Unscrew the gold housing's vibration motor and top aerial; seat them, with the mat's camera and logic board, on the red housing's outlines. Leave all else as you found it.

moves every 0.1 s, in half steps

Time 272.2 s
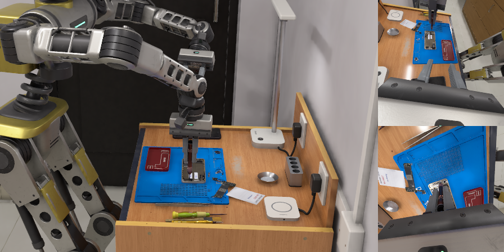C523 R508685641500600499400500508011e467593595 L507658719481560423403500524040e459616803

R497504499502408499500
R500504500501388502500
R500504500499388503500
R500504500500388500500e499506498
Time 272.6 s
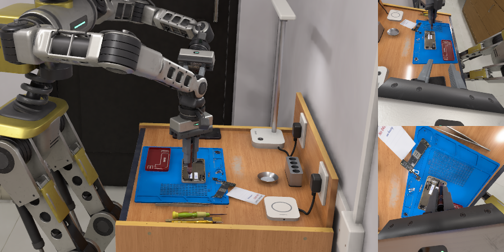C523 R508685641500600500424500434011e466595593 L507658719481560423403500524040e459616803

R499504498502386499500
R500504500500386500500
R500504500500386500500
R500504500500386500500
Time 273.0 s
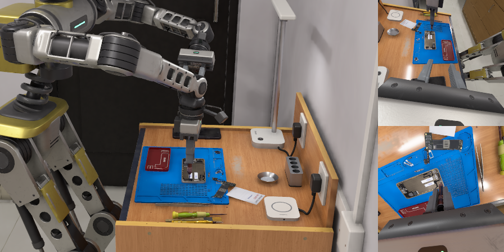C523 R508685641500600500498500400011e466596593 L507658719481560423403500524040e459616803

R499504498502388499500
R499504498502388499500e499504498
R500504500500386500500
R498504501499386498500
